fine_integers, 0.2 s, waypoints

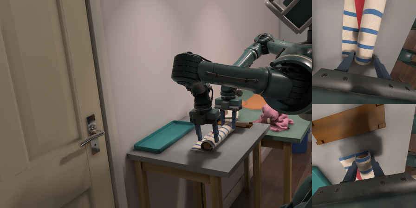R 391 -102 35, 0 9 -100, -100 0 0, 39. L 387 114 53, -5 -9 -99, -100 0 5, 61. Base. Camera -193 1271 570, 56 -79 -27, -83 -55 -10
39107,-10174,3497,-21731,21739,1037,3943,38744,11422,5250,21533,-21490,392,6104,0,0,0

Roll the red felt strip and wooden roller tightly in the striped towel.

39123,-10166,3310,-22686,22973,4091,2775,37905,11382,4780,22654,-22866,3644,6104,-9,5,-1
